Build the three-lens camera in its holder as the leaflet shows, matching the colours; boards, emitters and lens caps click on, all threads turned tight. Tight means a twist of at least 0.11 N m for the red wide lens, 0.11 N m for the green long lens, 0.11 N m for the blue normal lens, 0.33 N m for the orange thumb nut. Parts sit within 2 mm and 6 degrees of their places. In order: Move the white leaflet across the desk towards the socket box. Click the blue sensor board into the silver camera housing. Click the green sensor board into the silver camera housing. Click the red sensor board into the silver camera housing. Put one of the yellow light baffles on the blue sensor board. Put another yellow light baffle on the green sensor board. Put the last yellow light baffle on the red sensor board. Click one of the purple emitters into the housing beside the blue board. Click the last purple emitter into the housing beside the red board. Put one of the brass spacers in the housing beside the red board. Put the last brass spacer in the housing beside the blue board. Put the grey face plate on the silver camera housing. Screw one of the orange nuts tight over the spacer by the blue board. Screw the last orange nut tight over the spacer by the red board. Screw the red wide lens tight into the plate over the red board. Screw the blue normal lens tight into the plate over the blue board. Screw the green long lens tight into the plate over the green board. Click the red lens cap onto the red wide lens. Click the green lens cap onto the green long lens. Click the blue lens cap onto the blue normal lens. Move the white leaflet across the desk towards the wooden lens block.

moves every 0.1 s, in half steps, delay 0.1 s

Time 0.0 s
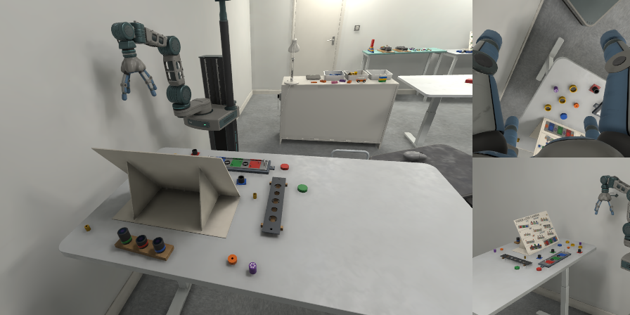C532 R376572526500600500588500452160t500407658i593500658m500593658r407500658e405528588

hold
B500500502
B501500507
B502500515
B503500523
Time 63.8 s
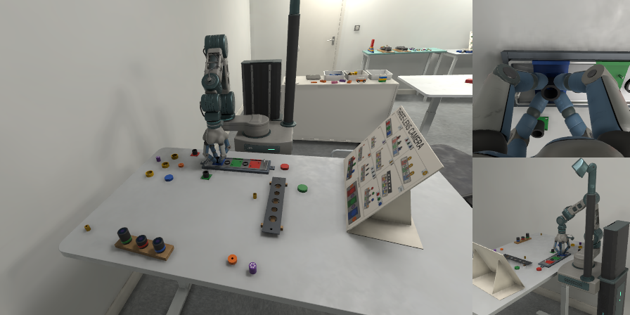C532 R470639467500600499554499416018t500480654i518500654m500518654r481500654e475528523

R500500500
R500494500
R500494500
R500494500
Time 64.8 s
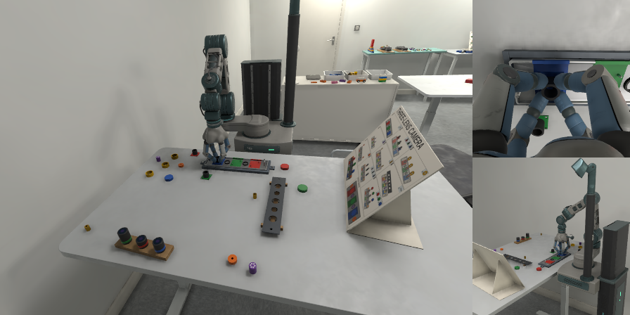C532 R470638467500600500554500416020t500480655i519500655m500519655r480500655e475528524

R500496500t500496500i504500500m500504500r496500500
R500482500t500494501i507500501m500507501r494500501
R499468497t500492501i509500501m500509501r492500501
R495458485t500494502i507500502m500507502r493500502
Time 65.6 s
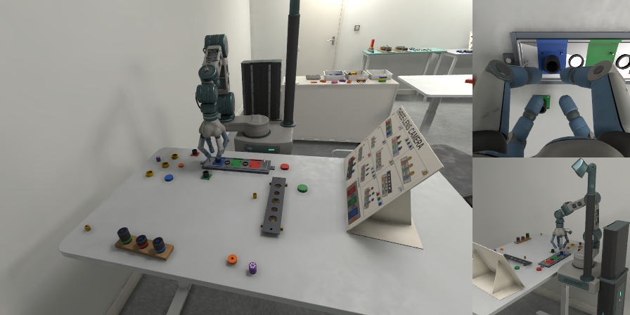C532 R467627460500600500553500415042t500469657i530500657m500530657r470500657e475528523

R465510438499504502500e485516437
R468516452499504502500i501500500
R475516466
R484512476497502501500
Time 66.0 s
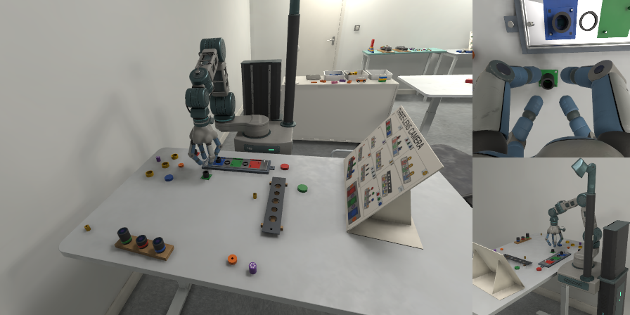C532 R460628447500600501550501413043t500469658i531500657m500531657r469500657e472531510

R490508487
R495502496
hold
R501500498500500500500
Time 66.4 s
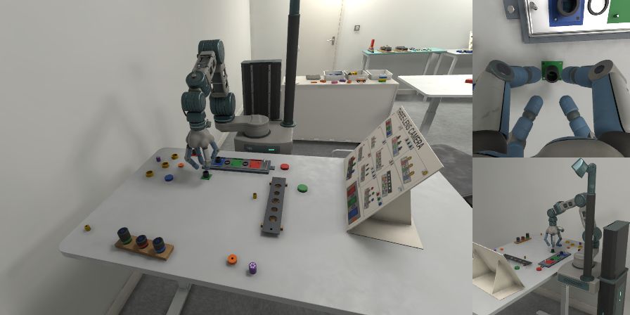C532 R457629443500600500549500413043t500469658i531500657m500531657r469500657e471532507

hold
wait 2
R501518503
R501534503
R502542501
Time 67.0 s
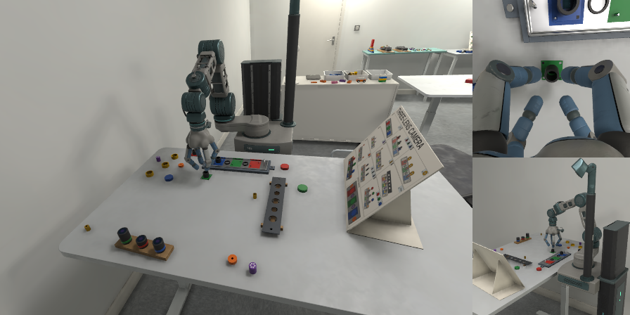C532 R457631443500600500549500413043t500469658i531500657m500531657r469500657e471532506

R502542501
R502534501
R500522500
R500510500
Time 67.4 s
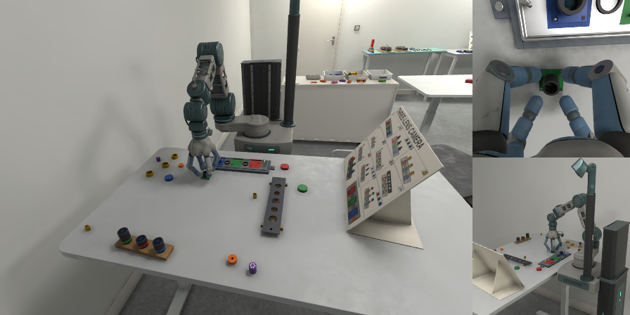C532 R458639444500600500549500413043t500469658i531500657m500531657r469500657e470533502

hold
hold
Rt500506500i495500500m500495500r505500500
Rt500512500i489500500m500489500r511500500
Rt500512500i489500500m500489500r511500500
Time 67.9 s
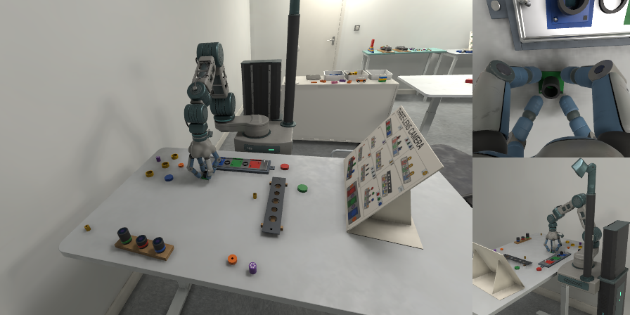C532 R458641444500600500549500413038t500472658i529500657m500529657r471500657e470534501

Rt500506500i495500500m500495500r504500500
Rt500503500i495500500m500495500r505500500
Rt500505497i494500497m500493497r506500497
Rt500513493i482500491m500481490r518500491
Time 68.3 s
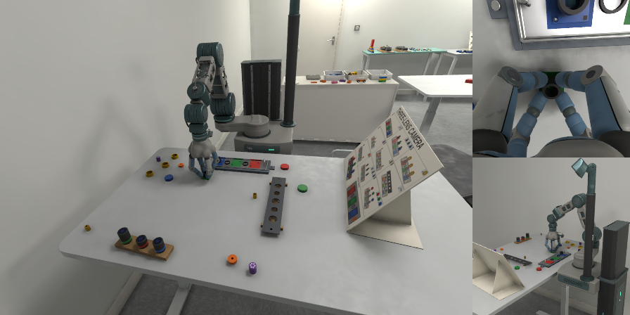C532 R458640444500600500549500413022t500480658i521500658m500521658r479500658e470534501

Rt500519489i473500484m500472483r527500484
R500498500
R500482500t500519489i472500483m500471481r528500483
R506464502i472500482m500470481r528500482
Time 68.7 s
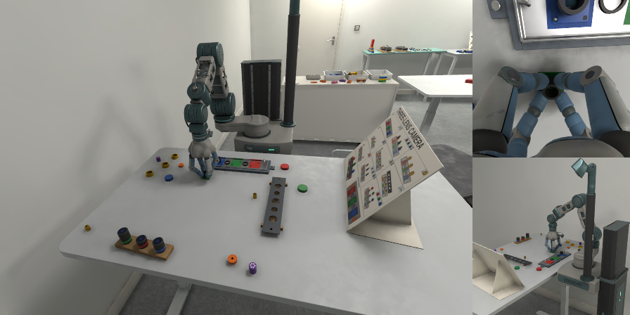C532 R458640444500600500549500413019t500482656i519500657m500520657r481500656e470534501

R528456516t500520489
R556458532500498500500
R577464545500496500500
R587472551501496498500
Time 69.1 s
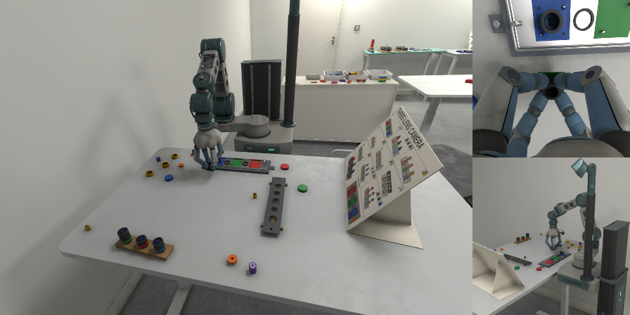C532 R466631448499600499550500413018t500482656i519500656m500520657r481500656e473531509

R588482550501496498500
R580488547503496499500
R568494539503496499500
R555498529501496498500
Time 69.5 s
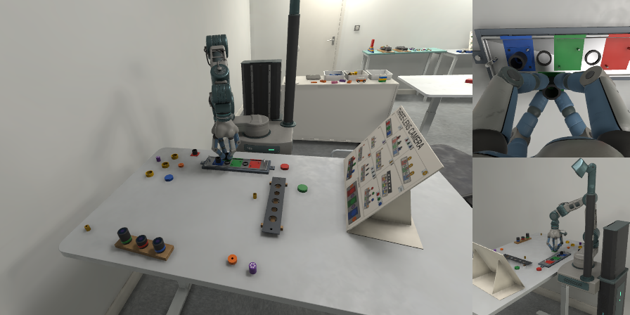C532 R483627459499600500552500415018t500482656i519500656m500520657r481500656e476528521

R537500520
R523498512
R510500506t500519489m500469480
R504500502
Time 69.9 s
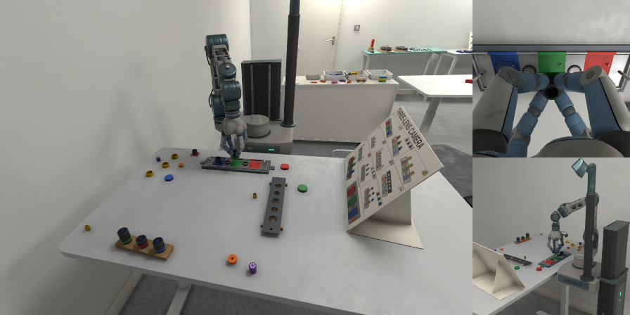C532 R490627463500600499553500415018t500482656i519500656m500520657r481500656e476528525

hold
hold
R500512500
R498526499
R498532499
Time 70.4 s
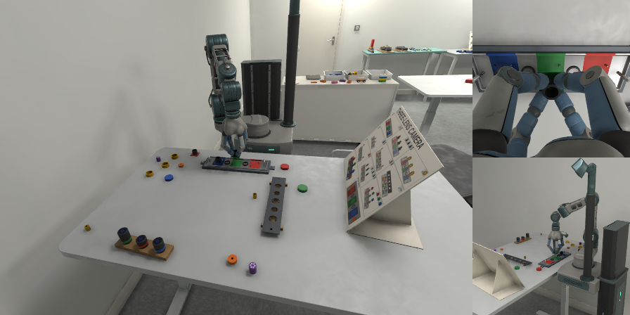C532 R490628463500600500553500415018t500482656i519500656m500520657r481500656e476528524

R498532499
R500526500
R500520500
R499514502
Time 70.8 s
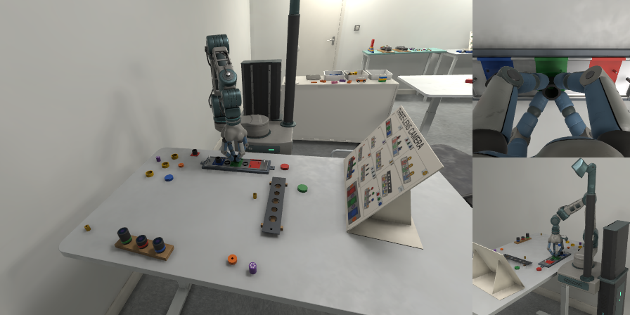C532 R490635462500600500553500415018t500482656i519500656m500520657r481500656e477528520

R500508500
R500504500
hold
hold
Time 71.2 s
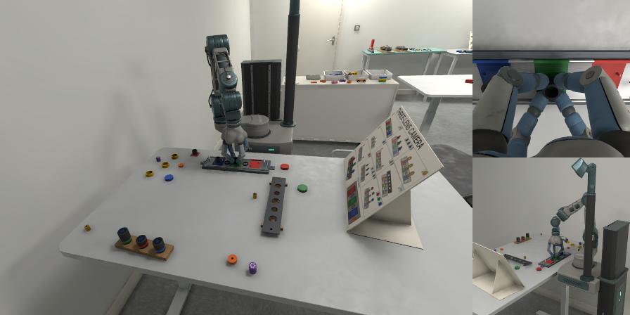C532 R490637463500600500553500415018t500482656i519500656m500520657r481500656e477528519

hold
R500506500
R500512500
R500516500
R500518500
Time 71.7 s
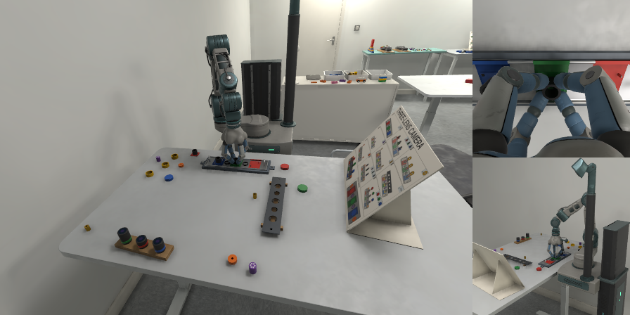C532 R490638463500600500553500415018t500482656i519500656m500520657r481500656e477528518

R500522500
R500528500t500520489i472500482m500471481r528500482
R500528500
R500526500
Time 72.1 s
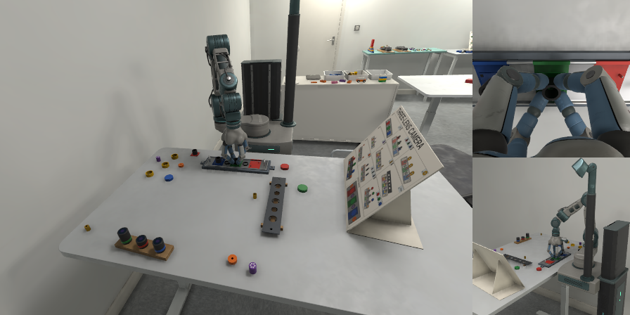C532 R490638463500600499553499415018t500482656i518500655m500519656r481500656e477528518

R500514500
R500504500
R500498500
R500494500
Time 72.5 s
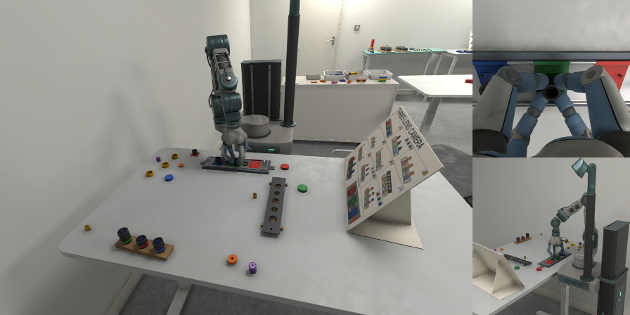C532 R490638463500600499553500415018t500482656i519500656m500519656r481500656e477528518

R500494500
hold
hold
hold
R500500500t500510495i485500492m500484492r515500492
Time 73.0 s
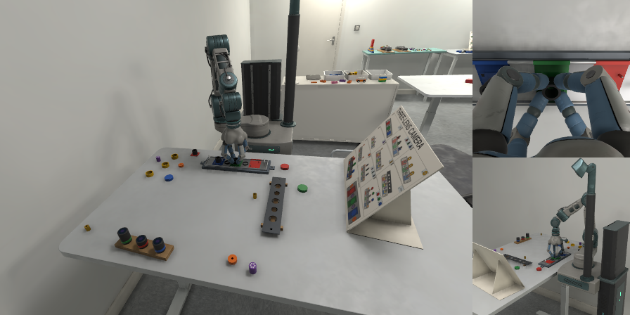C532 R490638463500600500553500415018t500482656i519500656m500520656r481500656e477528519

Rt500500499i501500500m500501500r501500500
Rt500498500i502500500m500502500r498500500
R500494500t500496500i504500500m500504500r496500500
R500480500t500493500i507500500m500506500r493500500
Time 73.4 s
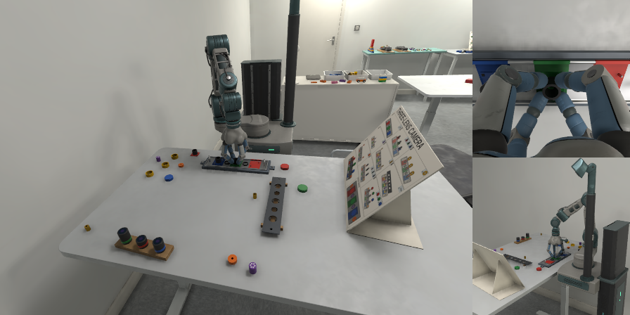C532 R490638463500600500553500415024t500480656i521500656m500522657r479500656e477528518

R496464505t500492501i508500501m500507501r492500501
R473458519502498501500i505500501m500504501r495500501
R445458533502494501500
R424466546500494500500m500501500
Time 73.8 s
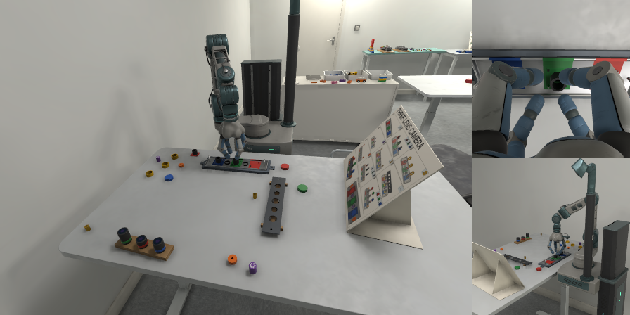C532 R484629466500600500555500416038t500471657i528500657m500528657r472500657e476528528

R414474555500494500500
R410482555502492501500
R407488557502492501500
R405498556501492503500
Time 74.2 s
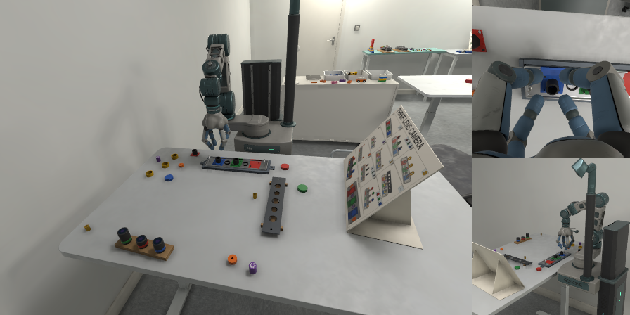C532 R468625476500600500559499419039t500471657i528500657m500529657r472500657e477528540

R405504556501492503500
R411512552502492501500
R418518546502494501500
R431520536501496503500
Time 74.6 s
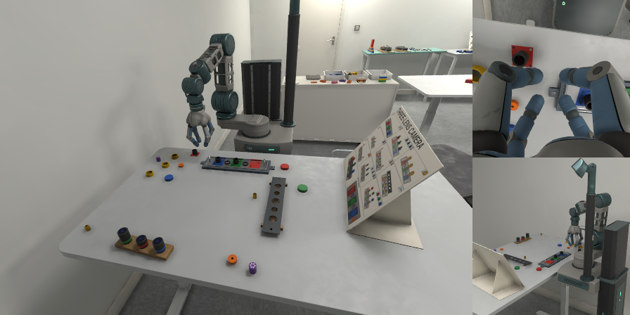C532 R446627489501600500564499423039t500471657i528500657m500529657r472500657e480528543

R447518528499496502500
R464514518
R478508510501498503500
hold
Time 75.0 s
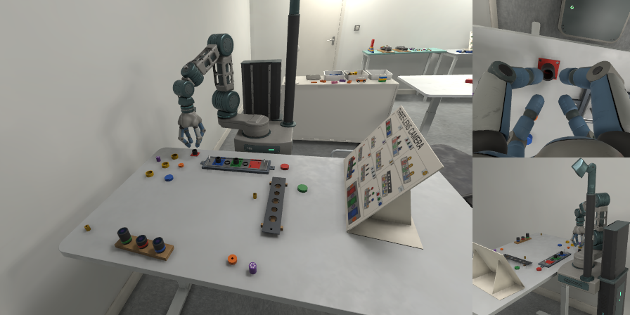C532 R438629493501600500565499424039t500471657i528500657m500529657r472500657e479528541

R497500501
hold
hold
hold
R500508500500506500500
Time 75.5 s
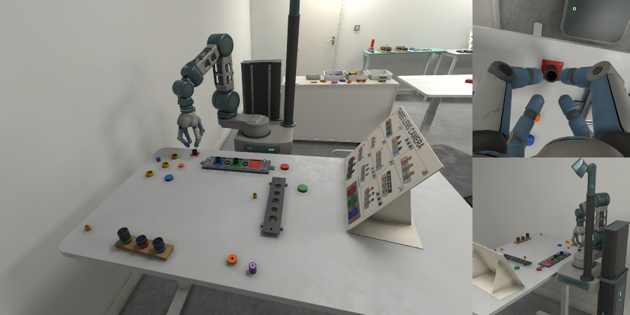C532 R437629493500600500566500425039t500471657i528500657m500529657r472500657e478528541

R500514500500512500500
R502522501500516500500
R501528503500518500500e485502494
R501534503500514500500
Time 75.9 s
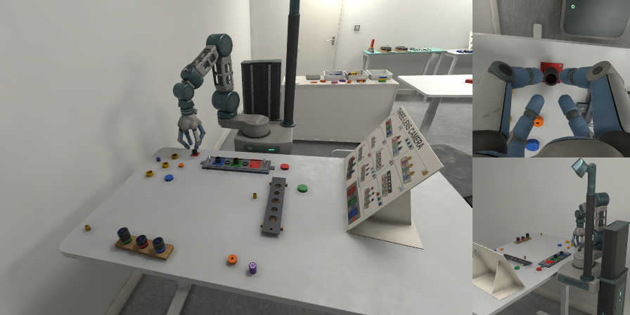C532 R437633494500600500559500419039t500471657i528500657m500529657r472500657e477528539

R501536503500510500500
R500530500
R498520499
hold
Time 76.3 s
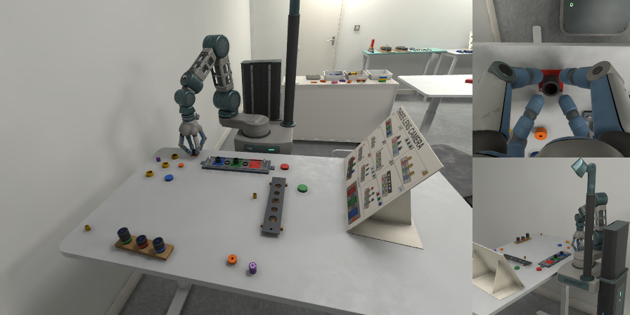C532 R437640494500600501553501415039t500471657i528500657m500529657r472500657e473529536

R500502500
hold
hold
Rt500511500i490500500m500489500r510500500
Rt500505499i493500498m500493498r507500498
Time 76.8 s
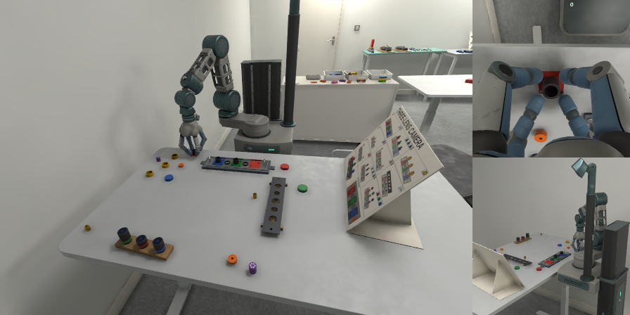C532 R437641494500600500553501415038t500472657i528500657m500529657r472500657e473529536

Rt500503500i497500500m500497500r503500500
Rt500504500i497500500m500496500r504500500
Rt500504500i498500501m500497501r502500501
Rt500504500i497500501m500496501r503500501
Rt500503498i496500498m500495498r504500498
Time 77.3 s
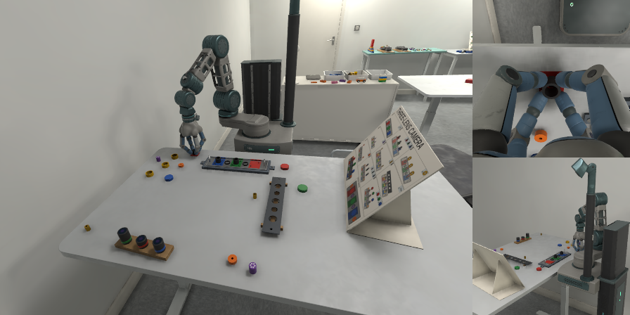C532 R437640494500600500553501415022t500480658i521500657m500521658r479500658e473529536

Rt500511494i484500491m500483490r517500491
Rt500518490i474500484m500473483r527500484
Rt500520489i472500482m500471481r529500482
R500490500m500471481
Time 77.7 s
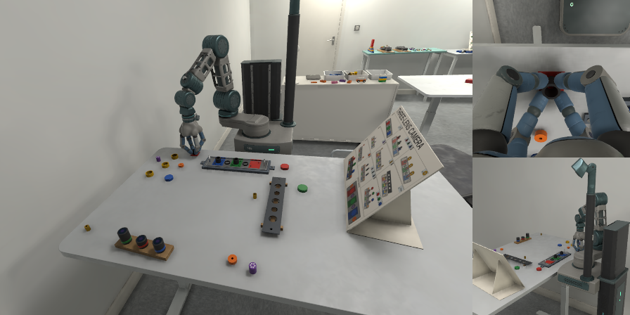C532 R437641494500600500553501415019t500481656i519500656m500519657r481500656e473529536

R500472500r529500481
R516460492
R543460479
R568466466500500500500
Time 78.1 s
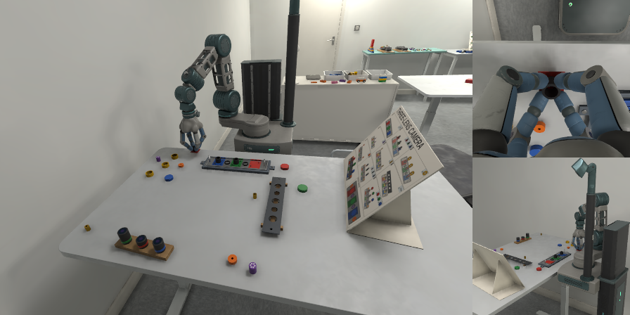C532 R441633492499600500553500415019t500481656i519500656m500519656r481500656e478528540

R586474456
R594480452
R596482451
R596482451
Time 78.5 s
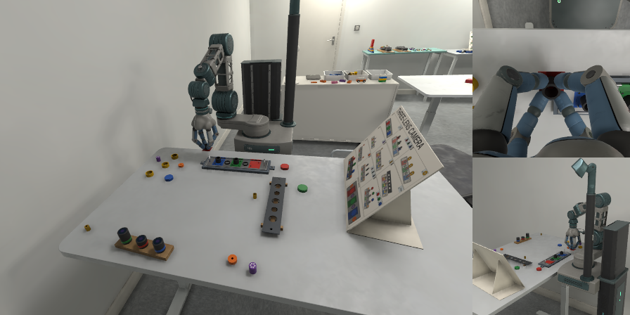C532 R458629484499600500553501415019t500481656i519500656m500519656r481500656e480528543

R596482451e490498483
R596482451
R597482454
R595484449
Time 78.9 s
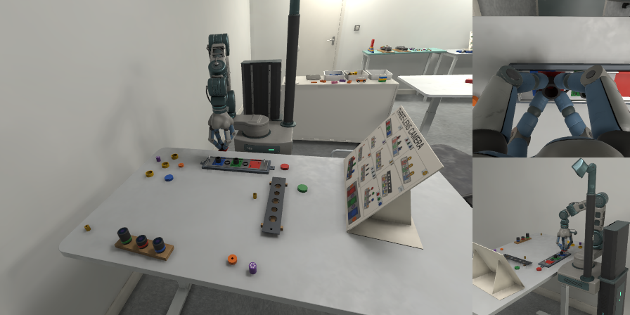C532 R478625474499600500553501415019t500481656i519500656m500519656r481500656e477528539

R594486451
R593492454
R588504456
R574516462
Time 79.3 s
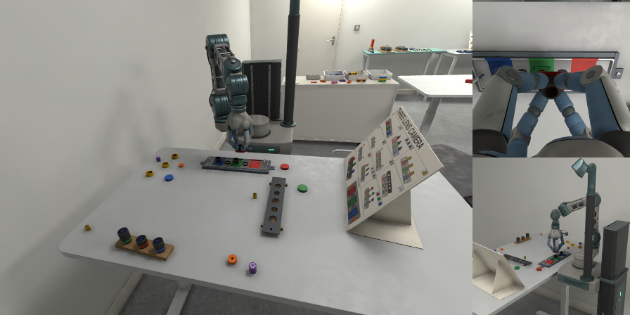C532 R498623464499600501553501415019t500481656i519500656m500519656r481500656e476528527

R560520471
R543518481
R527514487
R514508493
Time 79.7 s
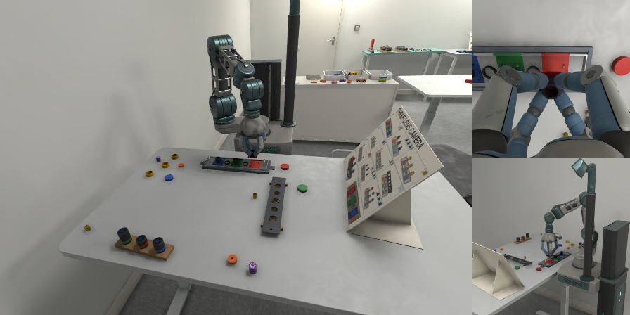C532 R510627458499600501553501415019t500481656i519500656m500519656r481500656e480529515

hold
hold
R498500499498500499500
hold
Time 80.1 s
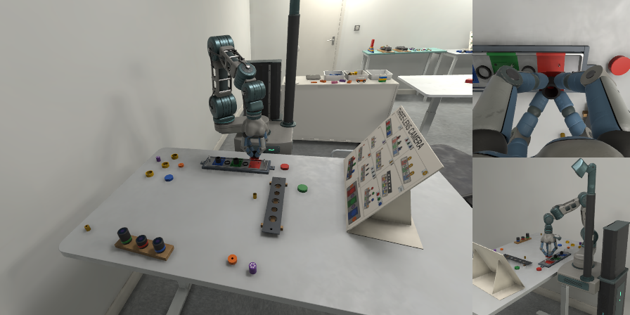C532 R511627458500600500553501415019t500481656i519500656m500519656r481500656e481529514

hold
hold
R499512502
R499524502500498500500
R498532499
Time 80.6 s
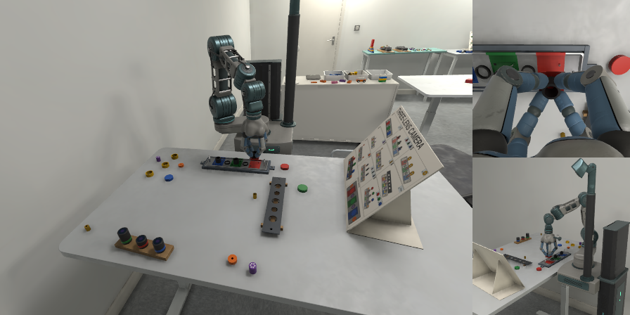C532 R511628458500600500553500415019t500481656i519500656m500519656r481500656e481529514

R498532499
R500526500
R500518500
R500512500
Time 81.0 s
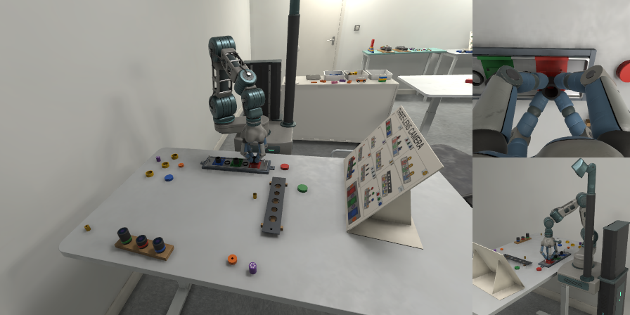C532 R511635458500600500554500416019t500481656i519500656m500519656r481500656e482530510

R500510500
hold
hold
hold
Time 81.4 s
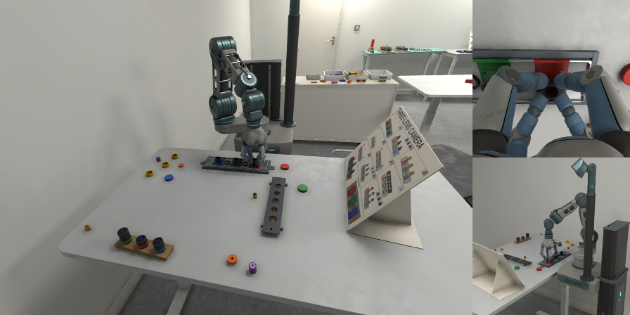C532 R511637458500600500554500416019t500481656i519500656m500519656r481500656e483530509

R500506500
R500512500
R500516500
R498518499
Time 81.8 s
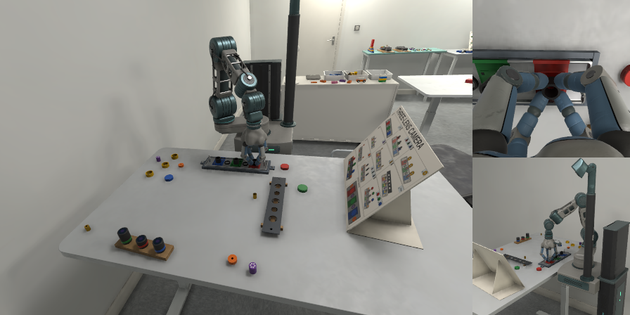C532 R511638458500600500554500416018t500481656i519500656m500519656r481500656e483530509

R500524500
R500528500
hold
hold
R500514500
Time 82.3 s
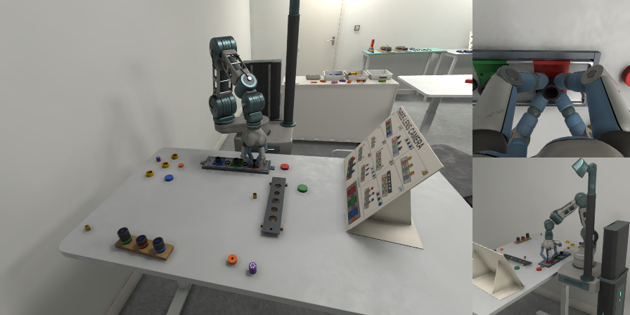C532 R511638457500600499554499416018t500481656i519500655m500519656r482500655e483530508

R500502500
R500498500
R500494500
R500494500
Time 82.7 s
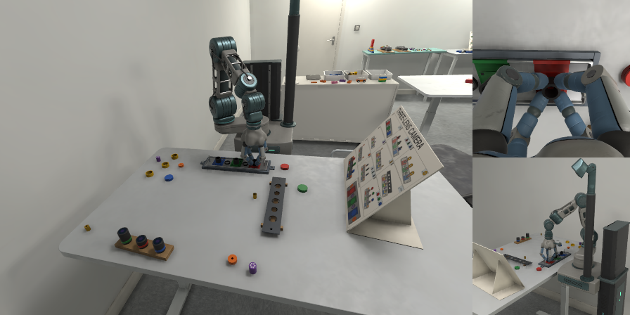C532 R511638457500600500554500416018t500481656i519500655m500519656r481500656e483530509

hold
R500496500
hold
hold
